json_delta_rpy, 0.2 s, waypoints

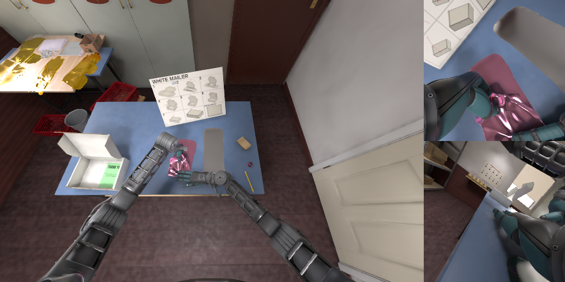R 376 113 730, 6 37 -93, 13 92 38, 29, tips 56 104 75, 27 142 97, 4 154 101, -17 144 98. L 494 186 797, -50 4 -87, -86 6 50, 0, tips 15 -37 124, 16 -55 125, 6 -44 69, -10 -41 61. Base. Head 0 64. Camera 222 0 1594, 44 0 -90, 0 -100 0

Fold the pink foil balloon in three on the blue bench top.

{"right": {"position": {"x": -2.5, "y": -3.0, "z": -6.6}, "rotation": {"roll": -1.8, "pitch": 0.7, "yaw": 0.2}, "grip": 0.27, "thumb": {"thumb_x": 0.0, "thumb_y": 0.2, "thumb_z": 0.1}, "index": {"index_x": 1.1, "index_y": 0.2, "index_z": 0.2}, "middle": {"middle_x": -1.8, "middle_y": -6.7, "middle_z": 7.0}, "ring": {"ring_x": 1.2, "ring_y": -4.3, "ring_z": 5.8}}, "left": {"position": {"x": -0.5, "y": -0.3, "z": -0.2}, "grip": 0.21, "thumb": {"thumb_x": -0.1, "thumb_y": 12.9, "thumb_z": -0.4}, "index": {"index_x": -2.0, "index_y": -17.6, "index_z": -0.1}, "middle": {"middle_x": 0.0, "middle_y": -0.4, "middle_z": 2.1}, "ring": {"ring_x": 0.0, "ring_y": 0.9, "ring_z": 4.4}}, "base": {"forward": 0.0, "left": 0.1, "turn_left": 0.0}}
